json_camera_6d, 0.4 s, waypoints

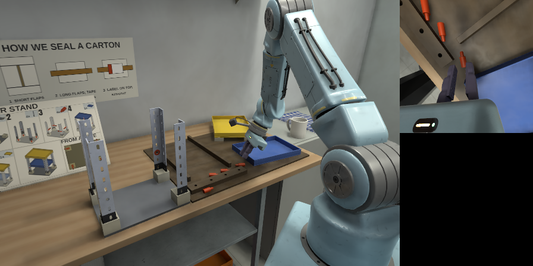R 163 73 923, -45 85 27, -15 -37 92, 18. Base. Camera 480, -1 -93 -38
{"arm": {"position": [0.163, 0.073, 0.923], "rotation": [-0.881, -0.371, -0.294, -0.149, -0.374, 0.916], "gripper": 0.018}, "base": [0.000, 0.000, 0.000]}

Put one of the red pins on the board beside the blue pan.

{"arm": {"position": [0.163, 0.079, 0.924], "rotation": [-0.878, -0.381, -0.291, -0.140, -0.377, 0.916], "gripper": 0.018}, "base": [0.000, 0.000, 0.000]}
